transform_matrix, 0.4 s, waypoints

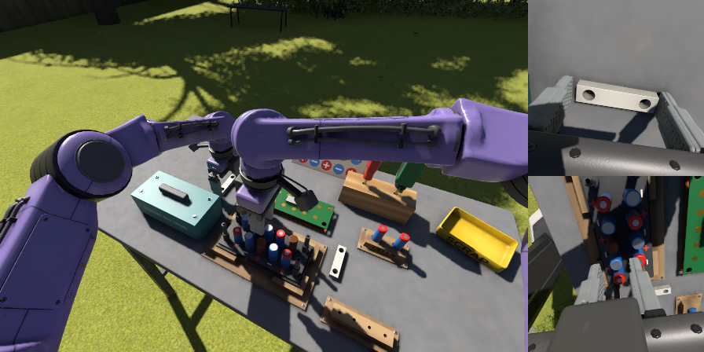R 404 22 162, 1 0 -100, 91 -41 1, 31. L 640 147 16, 0 0 -100, 91 -41 0, 94. Base. Head 3 45. Camera 129 5 570, 70 3 -71, 5 -100 0
right matrix: 0.410 0.912 0.007 0.404 0.912 -0.410 -0.004 0.022 -0.001 0.008 -1.000 0.162; gripper: 0.031
left matrix: 0.410 0.912 0.001 0.640 0.912 -0.410 0.001 0.147 0.001 0.000 -1.000 0.016; gripper: 0.094
base: 0.000 0.000 0.000
head: 0.048 0.793

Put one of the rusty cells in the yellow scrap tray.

right matrix: 0.415 0.910 0.006 0.399 0.910 -0.415 0.000 0.024 0.003 0.005 -1.000 0.077
left matrix: 0.411 0.912 0.001 0.641 0.912 -0.411 0.002 0.147 0.002 0.001 -1.000 0.015
